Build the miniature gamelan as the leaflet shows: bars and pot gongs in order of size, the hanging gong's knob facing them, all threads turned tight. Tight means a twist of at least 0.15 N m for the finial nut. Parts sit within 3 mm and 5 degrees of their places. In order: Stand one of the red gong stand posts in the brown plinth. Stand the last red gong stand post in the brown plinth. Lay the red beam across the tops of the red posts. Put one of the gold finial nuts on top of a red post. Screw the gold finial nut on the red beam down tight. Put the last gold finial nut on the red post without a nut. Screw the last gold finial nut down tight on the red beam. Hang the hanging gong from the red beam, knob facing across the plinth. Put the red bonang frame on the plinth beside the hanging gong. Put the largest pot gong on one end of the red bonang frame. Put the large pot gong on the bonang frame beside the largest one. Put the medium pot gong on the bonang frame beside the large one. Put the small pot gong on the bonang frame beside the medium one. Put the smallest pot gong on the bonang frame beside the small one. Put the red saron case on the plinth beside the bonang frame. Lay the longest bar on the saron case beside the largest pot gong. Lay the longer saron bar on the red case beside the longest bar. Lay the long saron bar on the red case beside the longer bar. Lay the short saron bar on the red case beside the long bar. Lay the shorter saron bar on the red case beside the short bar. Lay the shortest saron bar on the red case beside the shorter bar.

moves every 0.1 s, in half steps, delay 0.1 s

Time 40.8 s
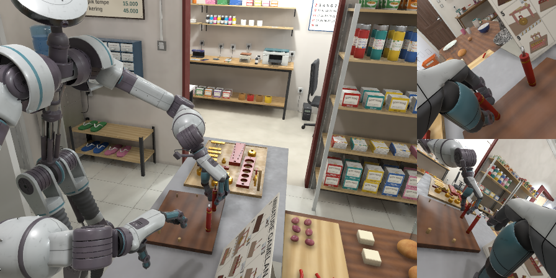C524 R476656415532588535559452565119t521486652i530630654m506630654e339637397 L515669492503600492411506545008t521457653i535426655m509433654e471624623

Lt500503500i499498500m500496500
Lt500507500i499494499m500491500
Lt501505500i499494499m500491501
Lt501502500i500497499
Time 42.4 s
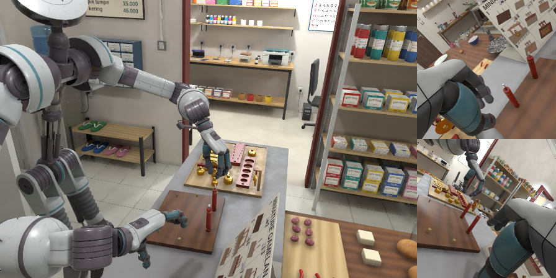C524 R476656415533588535559452565119t521486652i530630654m506630654e339638397 L515650511501600493425505566021t521463653i533421655m509422654e471611642

L501522586502536501500
L503520587501536503500
L503522587501536503500
L503520587502536501500
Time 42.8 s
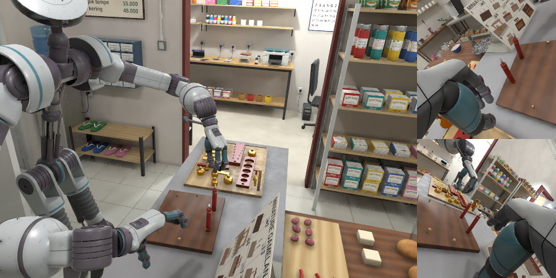C524 R476656415533588536559452565119t521486652i530630654m506630654e339638397 L515654529500600495446504584021t521463653i533421655m509422654e464603660

L501522586502536501500
L501522586502536501500
L501522586502536501500
L501522586504536501500
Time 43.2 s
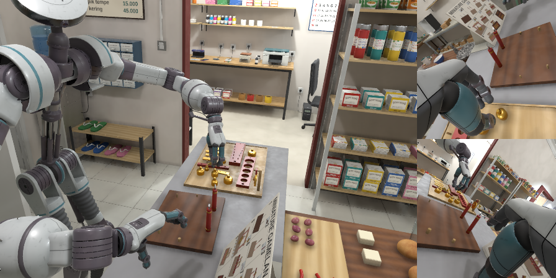C524 R476656415532588535559452565119t521486652i530630654m506630654e339638397 L515658548500600496470504595021t521463653i533421655m509422654e456598672

L501524586504536501500
L504524585502536501500
L502524584502536501500e481488521
L501528582502534501500
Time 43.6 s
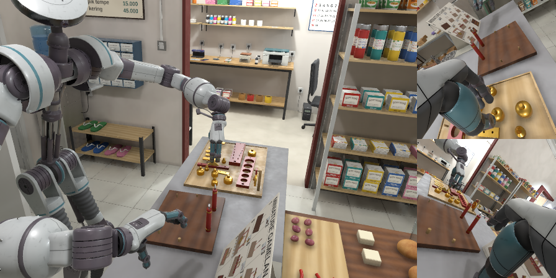C524 R476656415532588535559452565119t521486652i530630654m506630654e339638397 L516662566500600498497502600021t521463653i533421655m509422654e450595679

L500530573503532499500
L500534556504524501500
L502530535504514501500
L501520515502506501500
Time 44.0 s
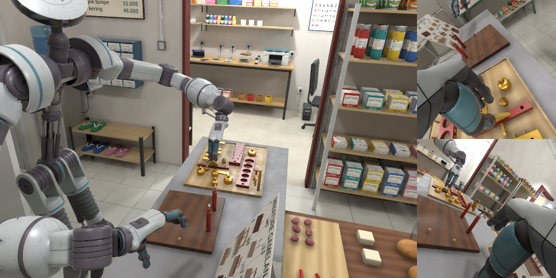C524 R476656415532588535559452565119t521486652i530630654m506630654e339637397 L516669580500600499517501599021t521463653i533421655m509422654e446594682

hold
hold
hold
L498510499
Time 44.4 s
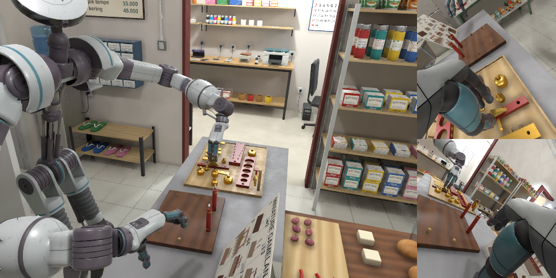C524 R476656415532588535559452565119t521486652i530630654m506630654e339637397 L516670581500600499519501598021t521463653i533421655m509422654e446595682

L499520497500502500500
L499528497
L500530500
L500528500
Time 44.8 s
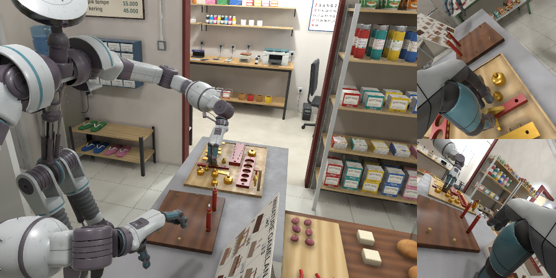C524 R476656415532588535559452565119t521486652i530630654m506630654e339637397 L516675580500600499520501598021t521463653i533421655m509422654e447597681

L498520499
L498510499
hold
hold
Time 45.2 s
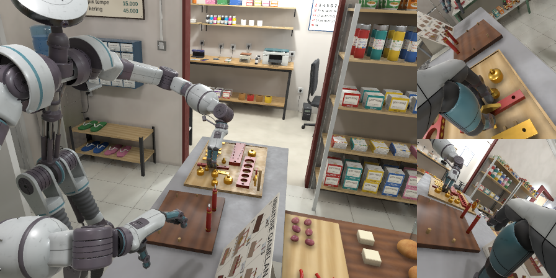C524 R476656415532588535559452565119t521486652i530630654m506630654e339637397 L516678580500600499520501598021t521463653i533421655m509422654e447598681

Lt500498500i500502500m500502500
Lt500495500i500506500m500505500
Lt500495500m500505500
Lt500495500i500506500m500505500
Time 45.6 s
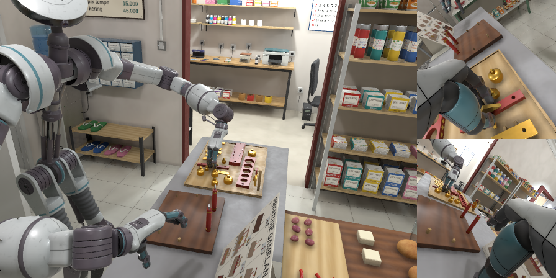C524 R476656415532588535559452565119t521486652i530630654m506630654e339637397 L516678580500600499520501598013t522459653i534426655m509426655e447598681

Lt500495500i500506500m500505500
Lt500495500i500506500m500505500
Lt500499499i500502499m500501499
Lt500494498i499503498m500502498
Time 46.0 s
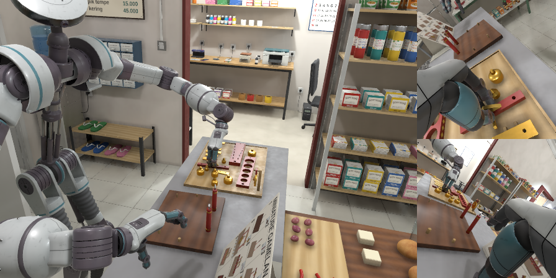C524 R476656415532588535559452565119t521486652i530630654m506630654e339637397 L516678580500600499520501598006t522456654i534430656m509430655e447598681

Lt500493497i499503498m500502498
L502496501t501491498i499504499m500503499
L500488500t501491498m499504499
L500478500i499505498m499505498
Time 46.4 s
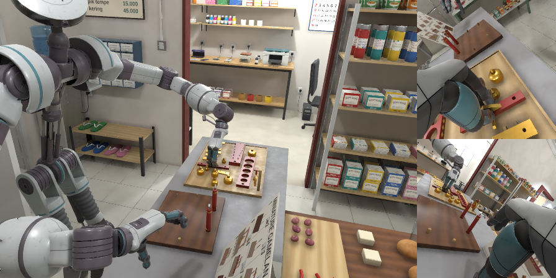C524 R476656415532588535559452565119t521486652i530630654m506630654e339637397 L516677580500600499520501598005t521455653i534430655m509429654e447598681

L500472500t501490497i499506498m499506498
L500470500t501489497i499507498m500507498e502482505
L500474500t502488496m500507497
L500486500t502487496i499507498
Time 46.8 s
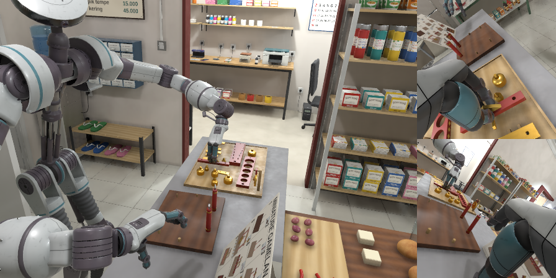C524 R476656415532588535559452565119t521486652i530630654m506630654e339638397 L516671580500600499520501598004t521455653i534431655m509430655e447595682

Lt502486495m499507496
hold
hold
L501482492500496500500
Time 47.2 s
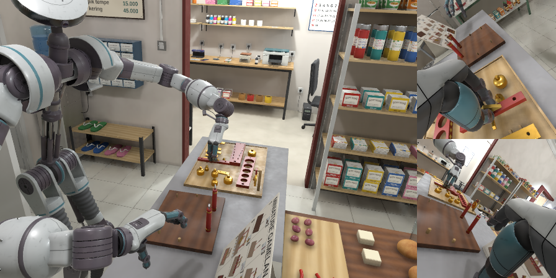C524 R476656415532588535559452565119t521486652i530630654m506630654e339638397 L516671580500600499520501598004t521454653i534431655m509430655e447595682

L501464481500490500500
L499454459500480500500
L498456439500470500500
L499458425498464499500
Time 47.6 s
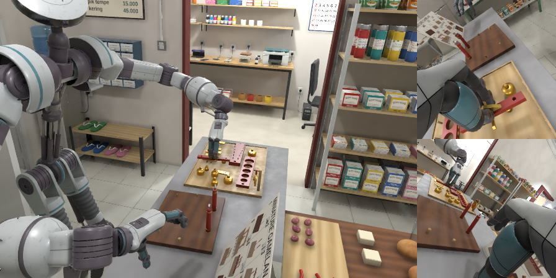C524 R476656415532588535559452565119t521486652i530630654m506630654e339637397 L515663574500600499509501600004t521454653i534431655m509430655e447593682

L498464420498462499500
L497472418498462499500e523498479
L496474415496462499500
L497474413496462499500
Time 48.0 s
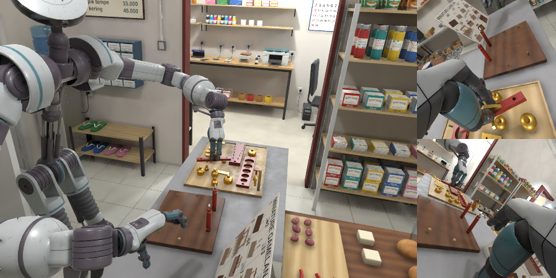C524 R476655415532588535559452565119t521486652i530630654m506630654e339637397 L515655554500600499477501597004t521454653i534431655m509430655e453593677

L497478413498464499500
L497478413499464497500
L497478413499462497500
L497478413499462497500
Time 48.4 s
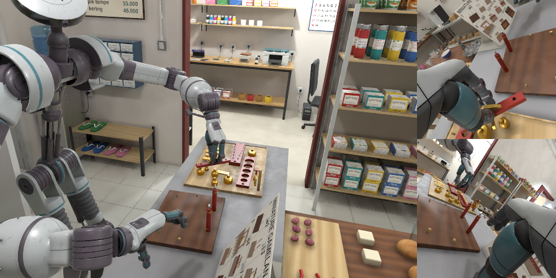C524 R476656415532588535559452565119t521486652i530630654m506630654e339637397 L514651538500600498454502589004t521454653i534431655m509430655e459596670

L499476414499462497500e546524430
L497478411499462497500e547524422
L497478411499462497500
L497478411499462497500
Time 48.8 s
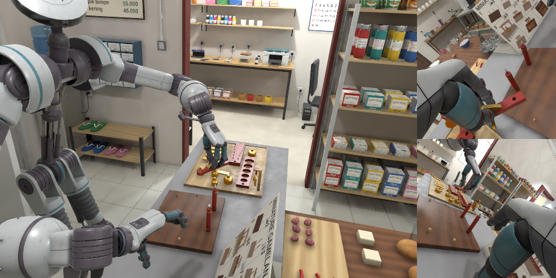C524 R476656415532588535559452565119t521486652i530630654m506630654e339637397 L514646519501600497431503572004t521454653i534431655m509430655e468602655

L499478414501462498500
L499478414501462498500
L497478411501464496500e538512384
L496484411501464496500e533508380
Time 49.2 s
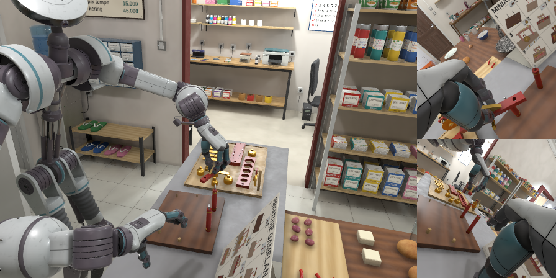C524 R476656415532588535559452565119t521486652i530630654m506630654e339637397 L513641501502600497414503550004t521454653i534431655m509430655e477608633

L497488413501464498500e527508378
L496496419501466498500e518510385
L497502430501470498500e510510395
L497512445503476499500e504510418
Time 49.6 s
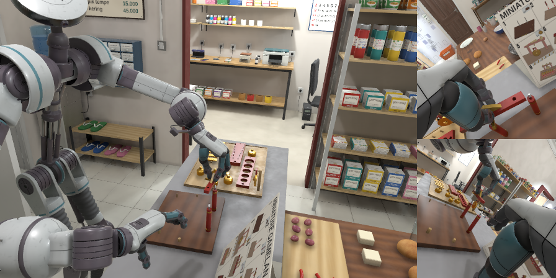C524 R476656415532588535559452565119t521486652i530630654m506630654e339637397 L513639483503600497404504527004t521454653i534431655m509430655e482610608

L498524461503482499500
L500526478
L499522491
L500512500
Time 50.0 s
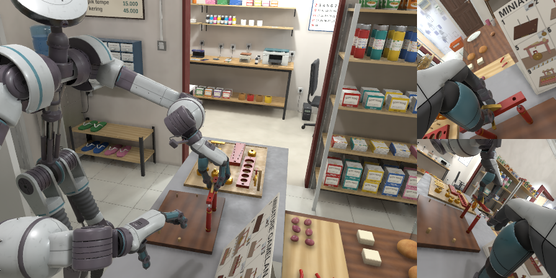C524 R476656415532588535559452565119t521486652i530630654m506630654e339637397 L513644476504600499401504516004t521454653i534431655m509430655e482612595

L499506502
hold
hold
L497504501499500497500
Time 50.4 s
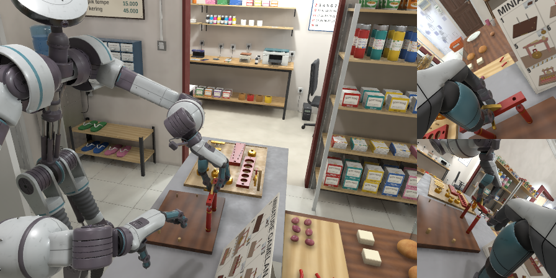C524 R476656415532588535559452565119t521486652i530630654m506630654e339637397 L512645476504600499401504516004t521454653i534431655m509430655e482613595

L497506503498502495500
L497506503
hold
hold
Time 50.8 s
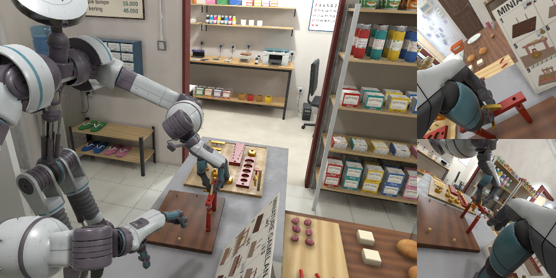C524 R476656415532588535559452565119t521486652i530630654m506630654e339637397 L512646476507600498402507517004t521454653i534431655m509430655e481614596

hold
hold
hold
L501502503
L502506501t503487496i498508497m499508496
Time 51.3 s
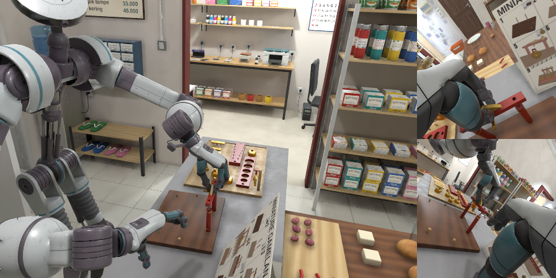C524 R476656415532588535559452565119t521486652i530630654m506630654e339637397 L512646476507600498402507517004t521454653i534431655m509430655e481614596

L500508500
L498508499
L500512500
L500516500
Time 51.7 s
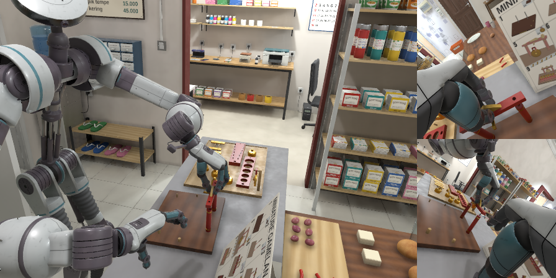C524 R476656415532588535559452565119t521486652i530630654m506630654e339637397 L512648476506600498402507517003t522455653i534432655m509430654e481615596

L500518500
L500518500
L500514500
hold
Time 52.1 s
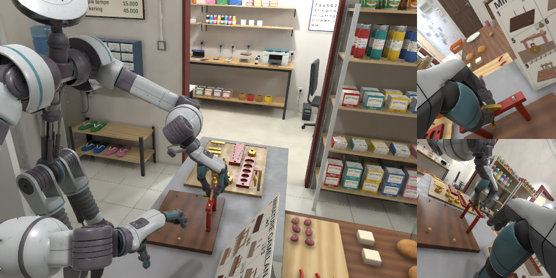C524 R476656415532588535559452565119t521486652i530630654m506630654e339637397 L512652476506600498402507517003t522455653i534432655m509430654e480617597

L500502500
Le504494501
hold
hold
